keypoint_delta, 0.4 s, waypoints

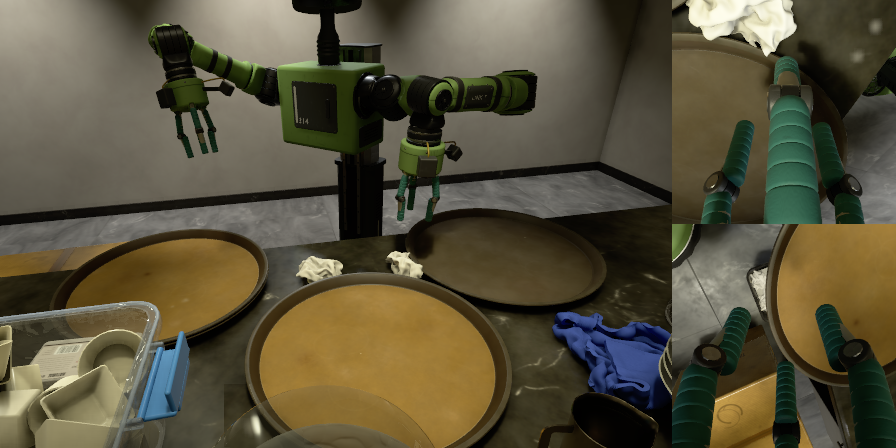R -304 265 902, 20 94 -26, 40 -32 -86, 50. L 147 367 769, -7 100 2, -87 -7 48, 52. Camera 1333, -1 45 89, 100 3 0

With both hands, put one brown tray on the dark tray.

R404564507564475443504470468 L380503440497496492470501519
